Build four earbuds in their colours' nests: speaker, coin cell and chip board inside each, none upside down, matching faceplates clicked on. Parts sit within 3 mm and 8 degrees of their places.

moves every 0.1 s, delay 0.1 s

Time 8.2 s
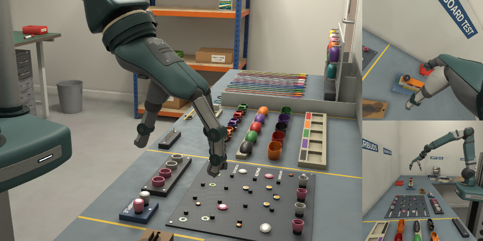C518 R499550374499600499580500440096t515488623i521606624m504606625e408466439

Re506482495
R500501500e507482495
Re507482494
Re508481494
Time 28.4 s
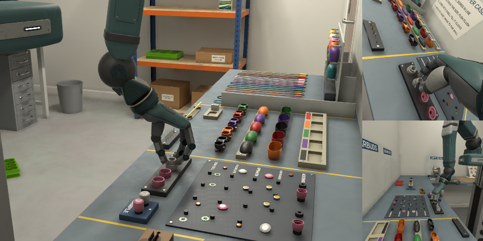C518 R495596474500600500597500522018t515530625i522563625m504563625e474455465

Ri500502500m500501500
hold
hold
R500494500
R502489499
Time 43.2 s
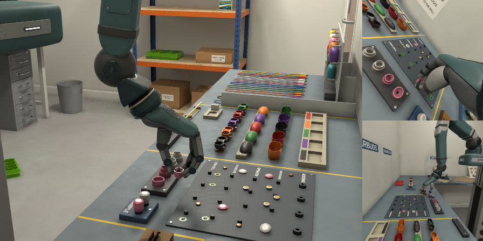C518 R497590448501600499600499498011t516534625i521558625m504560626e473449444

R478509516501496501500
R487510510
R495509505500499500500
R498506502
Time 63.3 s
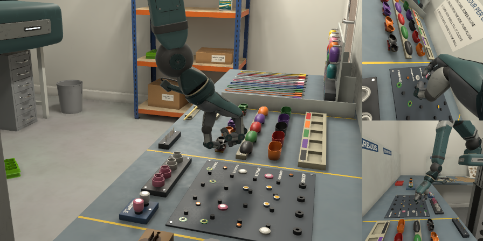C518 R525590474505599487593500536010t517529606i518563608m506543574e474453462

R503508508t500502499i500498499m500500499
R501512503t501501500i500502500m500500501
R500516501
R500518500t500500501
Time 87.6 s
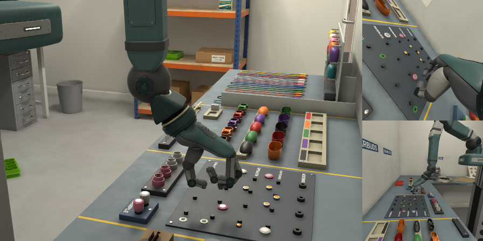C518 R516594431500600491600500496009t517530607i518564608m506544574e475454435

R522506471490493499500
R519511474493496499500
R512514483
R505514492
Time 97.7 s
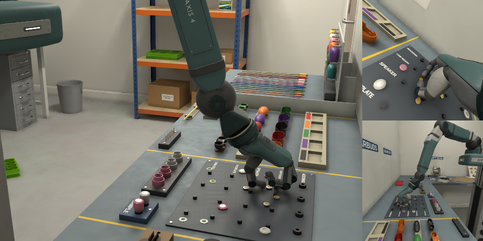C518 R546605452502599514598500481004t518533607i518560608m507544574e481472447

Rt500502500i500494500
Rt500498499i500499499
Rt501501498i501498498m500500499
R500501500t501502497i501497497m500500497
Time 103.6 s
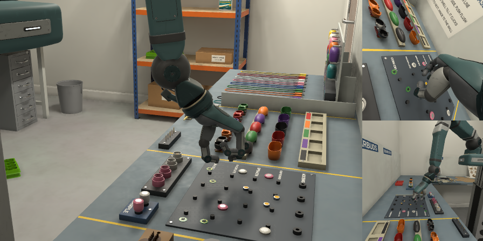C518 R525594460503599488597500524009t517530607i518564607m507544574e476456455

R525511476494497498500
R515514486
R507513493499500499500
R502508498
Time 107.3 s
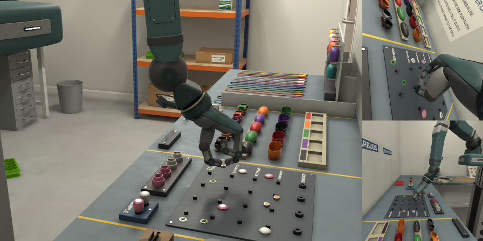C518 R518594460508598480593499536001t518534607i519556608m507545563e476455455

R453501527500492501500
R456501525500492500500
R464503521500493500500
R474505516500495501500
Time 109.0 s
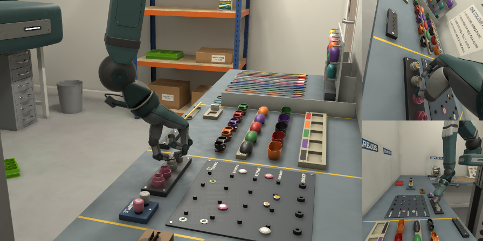C518 R496598473510598482587500549008t517530607i518560608m507545563e474457467

Rm499500506
Ri500501500m499500506
Rm500500505
Rm500500502
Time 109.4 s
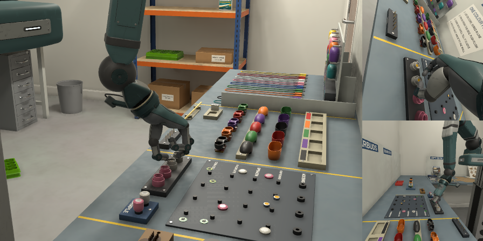C518 R496598473510598482587500549010t517529607i518564608m506544571e474457467

Rm500500502
hold
R500499500
R501495499
R504491497500501500500
R514491491500503500500
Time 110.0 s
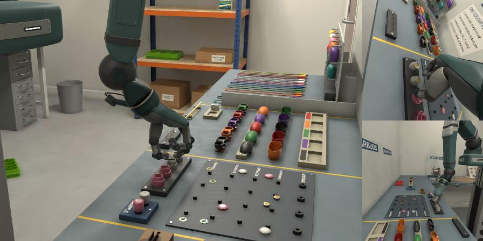C518 R497596473510598482587500549010t517529607i518564608m506544574e474456467

R525495485500506500500
R536498478500507500500
R543499474500508500500
R545499472500508499500
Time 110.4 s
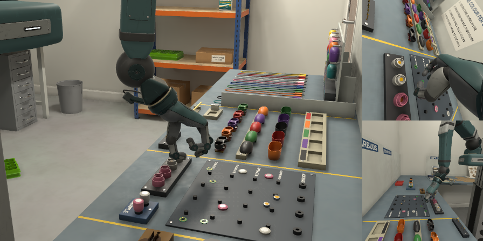C518 R509594466508598481591501541010t517529607i518564608m506544574e474454461

R545499472500508499500
R546500472500507500500
R546500471500507500500
R545499471500506499500
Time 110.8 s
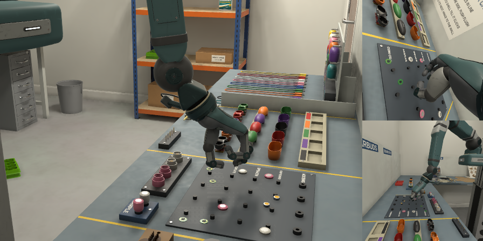C518 R528594454506598480595501530010t517529607i518564608m506544574e476456452

R544500472500506499500
R538506476500504500500
R530511481500503500500
R518514488500502499500
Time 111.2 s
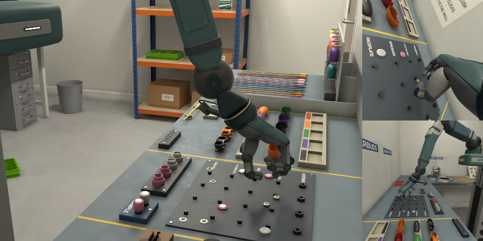C518 R545596444504598480597501523010t517529607i518564608m506544574e478462446

R507513494
R501509498
hold
hold
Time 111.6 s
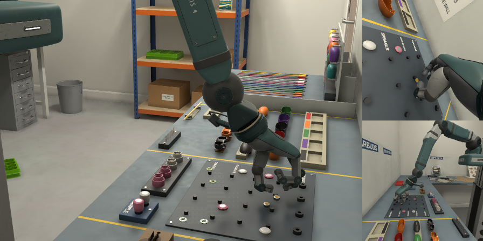C518 R548601441504598480598500522010t517529607i518564608m506544574e480469444

hold
R500504501
R500509501
R500510500
R500507500
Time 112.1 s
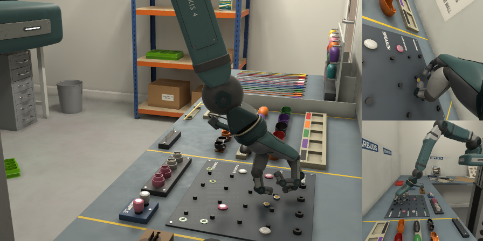C518 R548602441505598480598500522010t517529607i518564608m506544574e480471444

hold
hold
R500500500t500505500i500495500
hold
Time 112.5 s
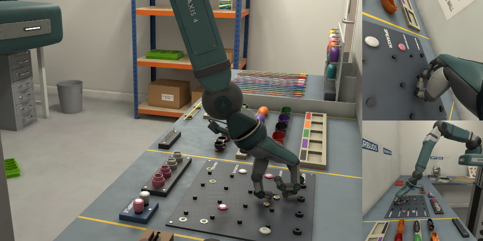C518 R548604441505598480598500522010t517529607i518564608m506544574e481472444

Ri501495500
Rt500502500i501494500
Ri501494500
Rt500502500i500494500
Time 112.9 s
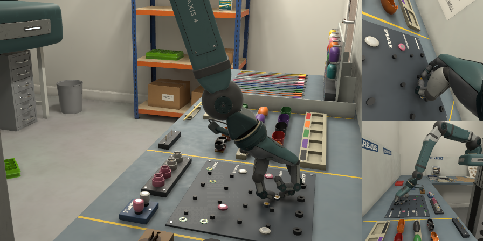C518 R548604441505598480598500522001t517534607i519557608m506544574e481473444

Rt500499499i500499499
Rt501502497i501498497m500500499
Rt501503497i501497497m500500497
Rt501505498i501495498
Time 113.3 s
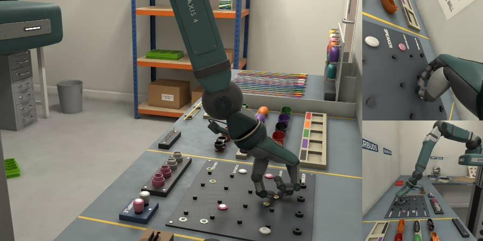C518 R548604441505598480598500522001t518534606i519556608m506544573e481473444

Rm500500497
Rt501506497i501494497m500500497
Rm500500497
Rm500500497
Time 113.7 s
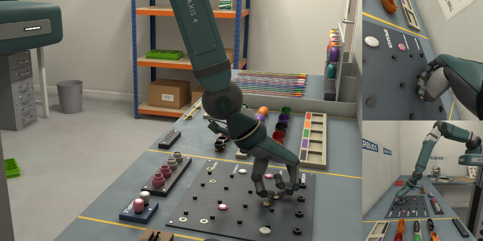C518 R548604441505598480598500522001t518534607i519556608m506544569e481472444

R500495500
R499489500m500500497
R496480501
R489476504500499500500t500506497m500500497
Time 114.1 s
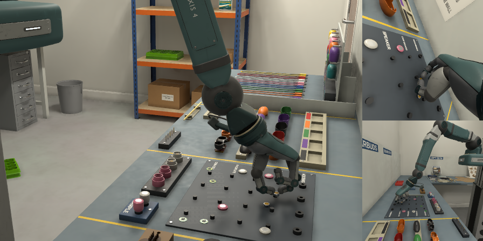C518 R548601442505598480598500522001t518534606i519556608m506544566e480470444

R475480509500498500500
R462489514500497500500
R455496517500497501500m500501499
R453499518500496501500
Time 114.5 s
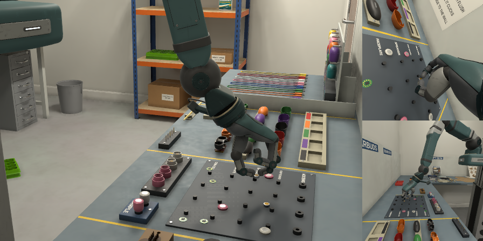C518 R536594446506598480597499525001t518534607i519556608m506544563e478460446

R453500519500496500500
R452501519500496500500
R452501519500495501500
R453501518500495501500
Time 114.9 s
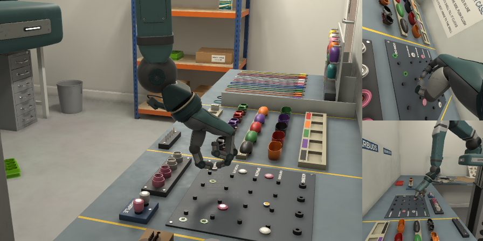C518 R516594454507598480595499531001t518534607i519556608m506545563e476455451

R456500518500495500500
R459501516500495500500
R467504513500495501500
R477507510500496501500
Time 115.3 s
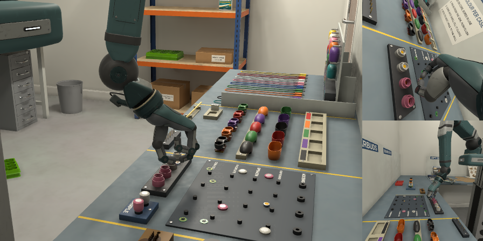C518 R496595462508598481592500539001t518534607i519556608m506545563e475455458

R487508506
R494507503
R499504501
hold
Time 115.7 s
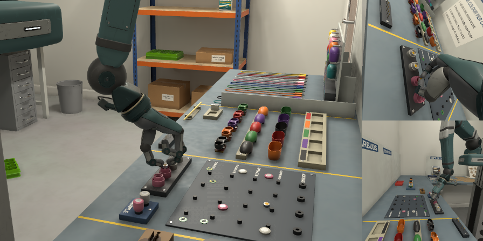C518 R493597463508598481591500541001t518534607i519556608m506545563e476457460

hold
hold
Rt500503498i500497498
Rt501500500i500499500
Rt500498500i500502500
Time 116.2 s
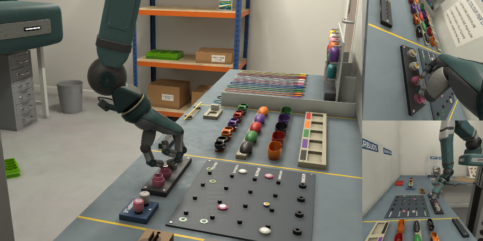C518 R493597463508598481591500541001t518534607i519556608m506545563e476458460

Rt500495501i500505500
Rt499493501i499509500m500499503
Rt500497500m500499507
Rt500500499m500498507
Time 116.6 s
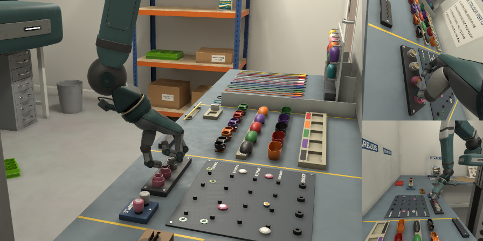C518 R493597463508598481591500541010t518528607i518562608m506544565e476458460

Rm500500506
Rm500500505
hold
Ri500500499
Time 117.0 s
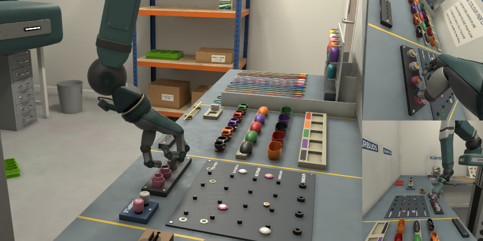C518 R493597463508598481591500541010t518529606i518565608m506543573e476458460

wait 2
R501495500
R503491498500501500500
R513491492501504500500
R524494485502507500500
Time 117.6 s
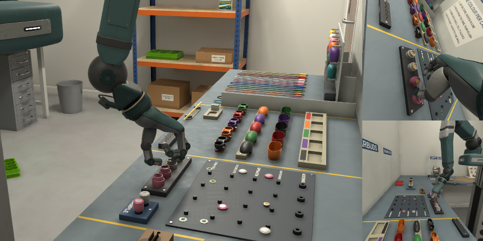C518 R494596463508598481592500540010t518529606i518565607m506543574e475456459

R531498480504511501500
R534499478506514502500
R534499478507516502500
R532499479507516501500
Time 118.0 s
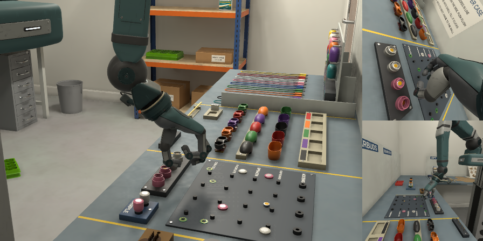C518 R505594456504599485597500526010t518529606i518565607m506543574e475454453

R531500480507515501500
R530500480508515500500
R531500479508516500500
R531500478508516500500
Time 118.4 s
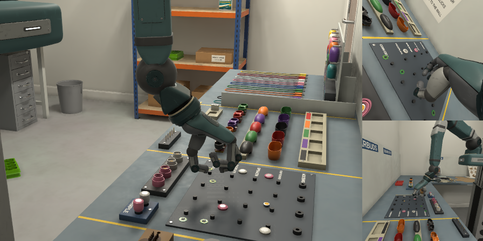C518 R519594448500600496600500503010t518529606i518565607m506543574e476455446

R534500477507515499500
R536501476507514498500
R533506479505511498500
R526511482503508499500
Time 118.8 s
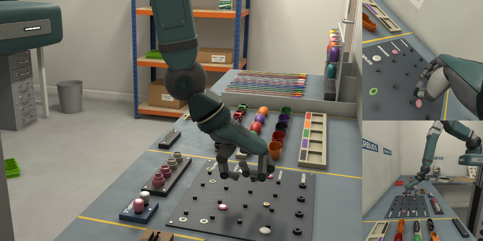C518 R533595439501600507598500480010t518529606i518565607m506543574e477458440

R516514489
R507513494
R501508498
hold
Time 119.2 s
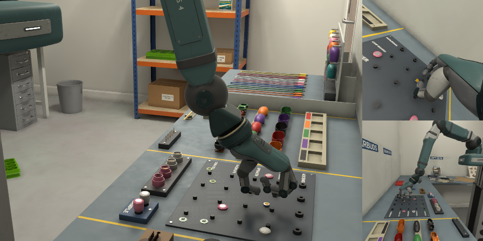C518 R541600434502599510596500474010t518529606i518565607m506543574e479466437

hold
R501503501
R503507502
R503508502
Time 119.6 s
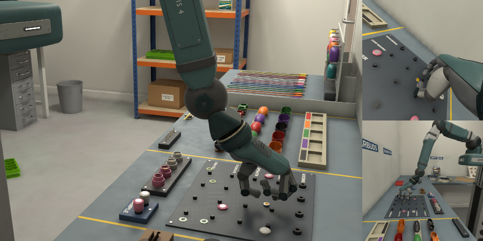C518 R541601434503599510596500474010t518529606i518565607m506543574e479467437

R501507501500500500500
R500505500
R500504500
hold
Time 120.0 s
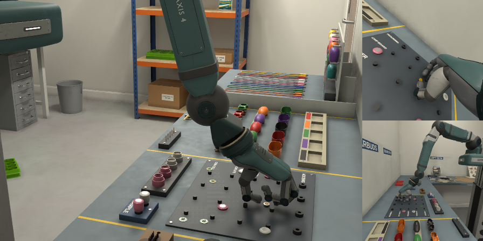C518 R542604435503599510597500474010t518529606i518565607m506543574e480470437

hold
Rt500505500i500495500
hold
Ri500495500
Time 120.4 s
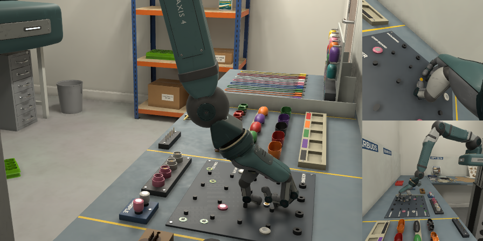C518 R542605435503599510597500474008t518530606i518564607m506543574e480471437

Rt500502500i501495500
Ri501495500
Rt500502500i501495500
Rt500498500i499500500
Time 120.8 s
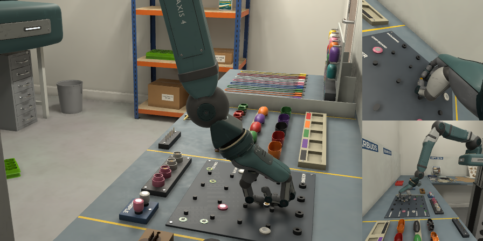C518 R542605435503599510597500474001t518534606i519557608m506543574e480471437

Rt500501499i500499499
Rt500503497i500497497m500500497
Rt500504498i501495498
Rt501505498m500500497
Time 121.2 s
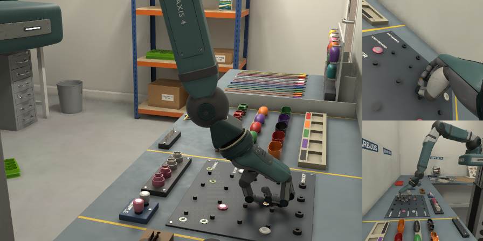C518 R542605435503599510597500474001t518534606i519556607m506543573e480471437

Ri501494498m500500497
Rt500506497i501494497m500500497
Rm500500497
Rm500500497
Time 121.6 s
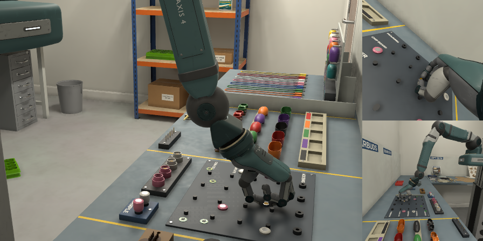C518 R542605435503599510597500474001t518534606i519556608m506543569e480471437

R500499500
R500494500m500500497
R499488500
R493480502
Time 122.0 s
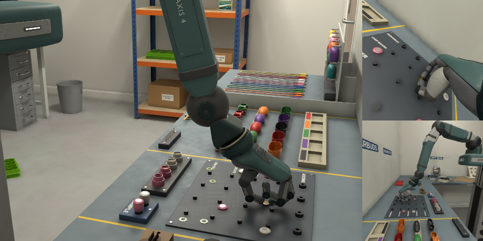C518 R542604435503599510597500474000t518534606i519556608m507543566e480470437

R484475505500499500500m500501498
R470481511500498500500
R457491515500498500500
R450498518500497500500
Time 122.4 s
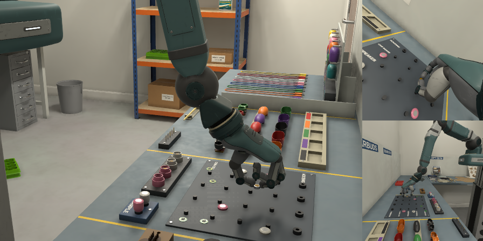C518 R535595437503599510597500475001t518534606i519556608m507544563e477460439

R449500518500497500500
R448500518500497501500
R448500518500497501500
R450501519500496501500
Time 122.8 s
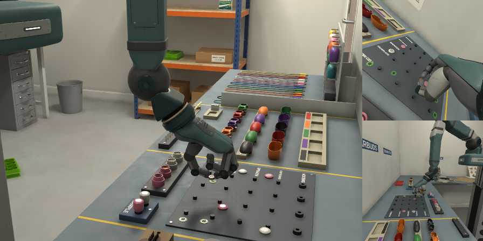C518 R513594444503599510598499479001t518534606i519556608m507544563e476455442

R453501517500496500500
R462503514500497500500
R472506511500497501500
R484508507
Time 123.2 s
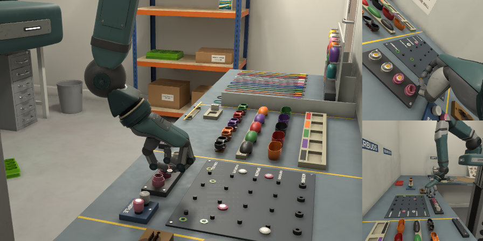C518 R494595451502599510599499484001t518534606i519556608m507544563e476456446

R493508503
R498505501
hold
hold
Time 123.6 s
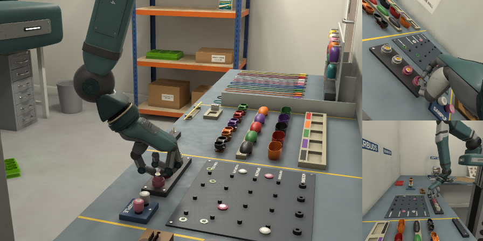C518 R489598453501599510599500486001t518534606i519556608m507544563e478459448

R501500500
hold
R501500500
hold
hold
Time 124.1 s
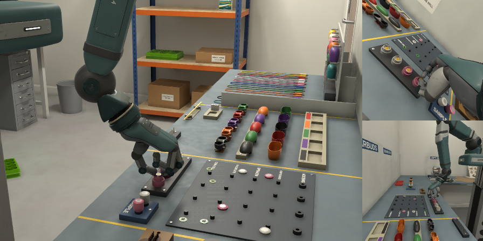C518 R490598453501599510599500486001t518534606i519556608m507544563e478459448

hold
Rt501503499i501497498
Rt500499500i500499500
Rt500498500i500502500
Rt500496500i499505500
